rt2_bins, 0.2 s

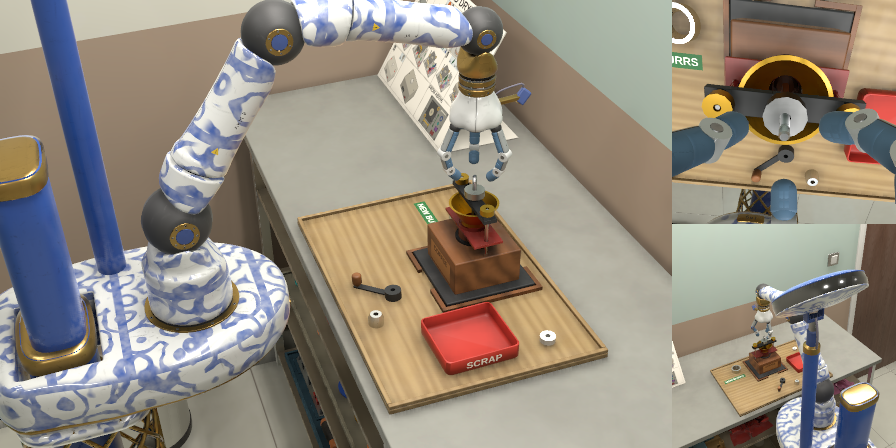R 569 -1 235, 0 1 -100, -40 -92 -1, 50, tips 0 -33 146, 29 17 147, -29 17 146. Base. Camera -11 -1308 1115, 20 80 -57, 96 -28 -6

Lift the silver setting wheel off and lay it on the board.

0 130 128 126 128 128 112 164 128 128 128 128 128 128 128 128 128 128 128 128
